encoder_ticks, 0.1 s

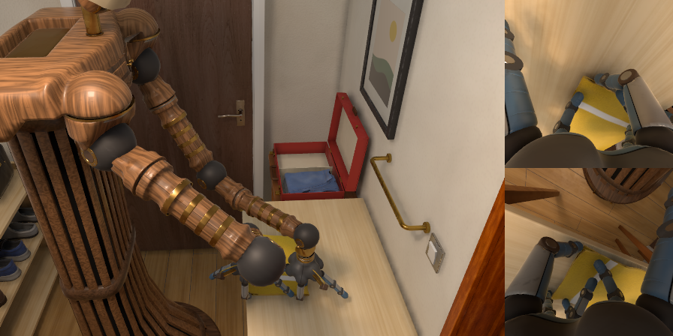R joints 36 70 -140 112 43 -54 29, 421 -108 81, 3 7 -100, 33 94 8, 38, tips 0 -29 179, 146 0 158, 0 28 179, -146 0 157. L joints -22 27 -25 65 7 -90 115, 607 -125 80, 3 6 -100, -33 -94 -7, 38, tips 0 29 179, 146 0 157, 0 -29 179, -147 0 157. Torso joints 575. Base. Camera 381 -1128 1341, 4 81 -58, 100 -5 -1
2459,2845,460,3319,2541,1437,2378,38,0,-29,179,146,0,158,0,28,179,-146,0,157,1803,2352,1766,2785,2127,1020,3354,38,0,29,179,146,0,157,0,-29,179,-147,0,157,575,0,0,2048

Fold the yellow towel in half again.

2454,2842,462,3314,2545,1433,2378,27,0,-25,179,146,0,157,0,22,179,-146,0,157,1805,2350,1767,2786,2128,1022,3351,29,0,24,179,147,0,157,0,-24,179,-147,0,157,574,0,0,2048
